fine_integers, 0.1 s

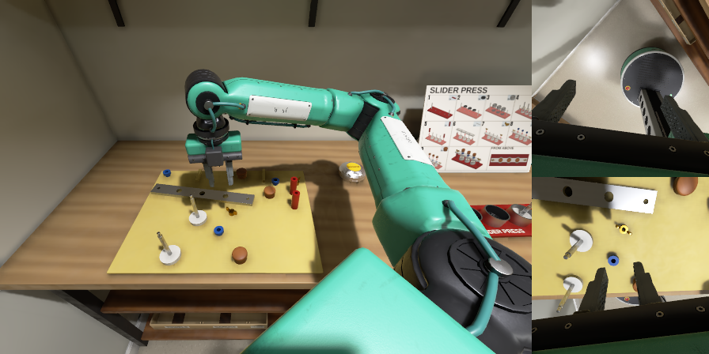R 500 -203 167, 0 0 -100, -49 -87 0, 34. L 350 352 328, 0 0 -100, 0 -100 0, 110. Base. Head -37 42. Camera 121 -50 529, 59 -45 -67, -61 -80 0
50045,-20338,16735,-30358,7967,15,3359,35022,35243,32815,-31371,-11,42,11000,0,0,0,-6502,7257

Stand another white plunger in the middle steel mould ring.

53008,-16543,15747,-30487,7293,-146,3359,35027,35247,32806,-31368,-6,21,11000,16,16,1,-6472,7262
